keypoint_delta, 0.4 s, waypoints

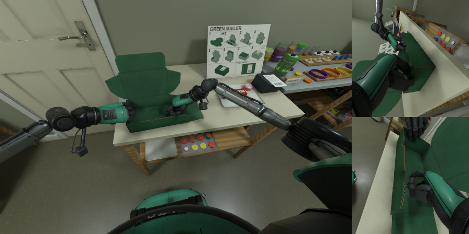R 24 471 374, -6 100 -4, -98 -5 17, 0, tips 33 78 95, 28 110 122, 5 40 64, -10 38 59, -22 37 55. L -202 414 315, -1 77 63, -99 8 -12, 5, tips 11 -36 124, 21 -56 125, 4 -55 126, -13 -50 122, -28 -51 109. Base. Head -11 45. Camera 478, 2 79 61, 100 -3 0

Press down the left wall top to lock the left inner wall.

R499504502503500499503501499t499499500i500496501m500499500r500500500l500500500 L500513502503503496493504495t505488497i500506498m500504498r500502499l500500500 B500500499 E505500
